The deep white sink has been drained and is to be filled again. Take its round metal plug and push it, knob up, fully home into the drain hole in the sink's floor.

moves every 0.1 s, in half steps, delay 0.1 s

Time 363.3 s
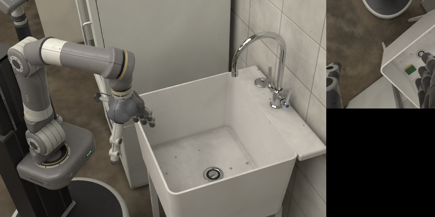C541 R458741497500600500545500589152t500408676i530590678m500590678r470590678e378695549

hold
Ri500503499r500503499
Ri500513494r500513494
Ri500520490r500520490
Ri500528482r500528482
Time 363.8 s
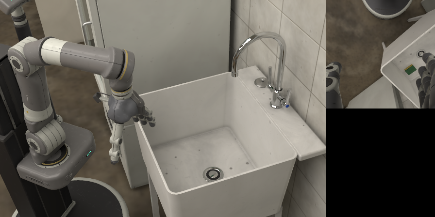C541 R458741497500600500545500589152t500408676i530592678m500590678r470592678e378695549

Ri500522485r500522485
Ri500515489r500515489
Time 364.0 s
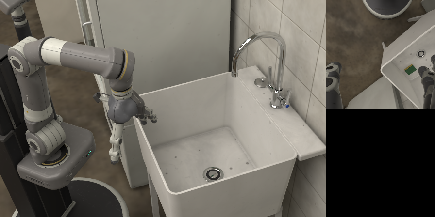C541 R458741497500600500545500589152t500408676i530609669m500590678r470609669e378695549

Ri500508494r500508494
hold
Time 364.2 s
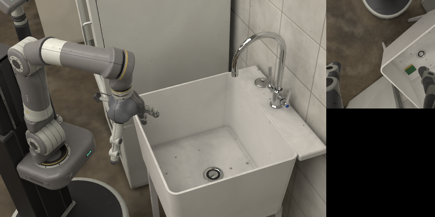C541 R458741497500600500545500589152t500407676i530622660m500590678r470622660e378695549

Rt500501500m500499500
R510502513500498497500t500509500m500491500
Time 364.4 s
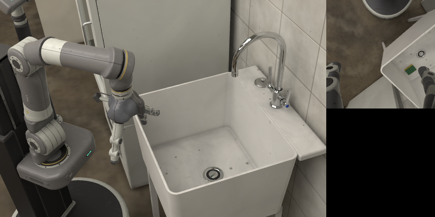C541 R458741497500600500545500589152t500407676i530624658m500590678r470624658e378695549

R523504531501496493500t500512500m500488500
R538508555504494490500t500511500m500489500
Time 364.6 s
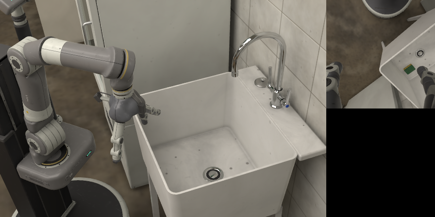C541 R460742499502600500544499590149t500412677i530623658m500585679r470623658e377695549

R552512572504492487500t500509499m500490499
R559514582504490484500t500508499m500489499
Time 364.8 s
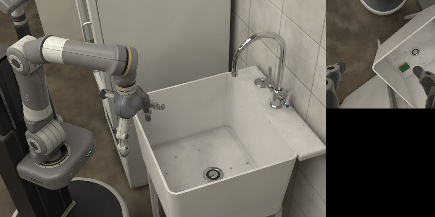C541 R463742503504600502542497591137t500418676i530623658m500578679r470623658e377695550

R556514585503490483500t500507500m500489500
R555516586503490483500t500507500m500488500
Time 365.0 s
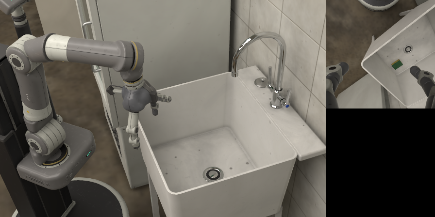C541 R471744515511599504538493592123t500424676i530623658m500570678r470623658e376695552

R555518589504490482500t500507500m500488500
R553518588504490482500t500508500m500488500
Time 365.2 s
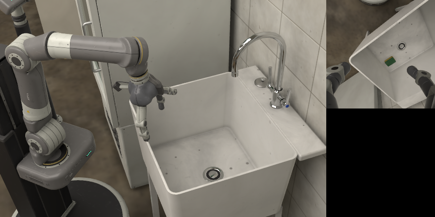C541 R477746525516599505534490594113t500427676i530623658m500564678r470623658e375695553

R552518586503490483500t500508500m500488500
R552520586503488483500t500508500m500488500
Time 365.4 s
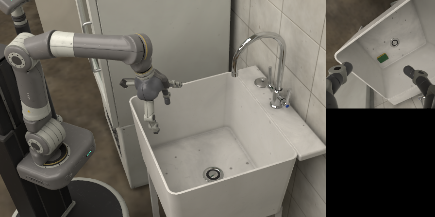C541 R483748534522597507530486595102t500431676i530623658m500556678r470623658e374695555

R552520589501488482500t500509500m500488500
R552520589501488482500t500509500m500488500
